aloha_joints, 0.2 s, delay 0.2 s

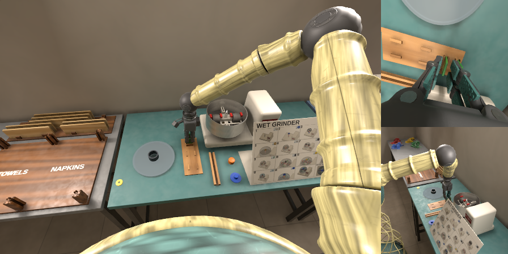R joints 111 22 42 103 -75 -48 -22, 711 -72 924, 0 1 -100, 100 -1 0, 22. Torso joints 767. Base. Camera 130 -10 1616, 68 -8 -72, -12 -99 0
[1.943, 0.387, 0.730, 1.806, -1.310, -0.840, -0.392, 0.20, 0.767, 0.000, 0.000, 0.000]

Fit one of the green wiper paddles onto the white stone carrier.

[1.919, 0.383, 0.727, 1.798, -1.334, -0.828, -0.378, 0.20, 0.767, 0.000, 0.000, 0.000]
